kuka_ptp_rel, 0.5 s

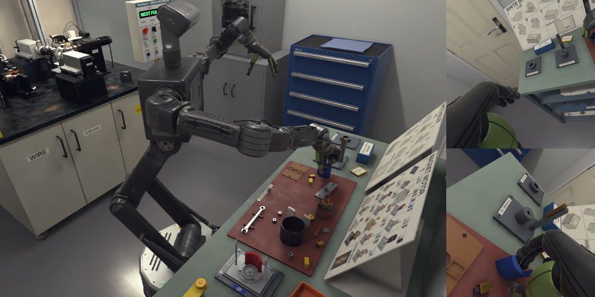R joints 88 22 -106 71 94 -36 -14, 607 -39 49, 12 -8 -99, 50 86 -1, 25, tips 15 27 124, 23 67 126, 6 67 125, -10 40 66, -21 39 60. L joints 82 83 -39 137 91 -98 52, 333 304 306, 0 0 -100, -100 0 0, 96, tips 15 12 123, 21 -106 124, 4 -106 125, -13 -107 122, -28 -104 102. Torso joints 437. Base. Camera 376 -1083 775, -13 84 -53, 99 15 -1

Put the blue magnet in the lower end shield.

R: GRIP(6.4)
R: SET_thumb({thumb_x 0.0, thumb_y 8.4, thumb_z 0.0})
R: SET_index({index_x 0.1, index_y -11.3, index_z -0.8})
R: SET_middle({middle_x 0.0, middle_y -9.8, middle_z 0.1})
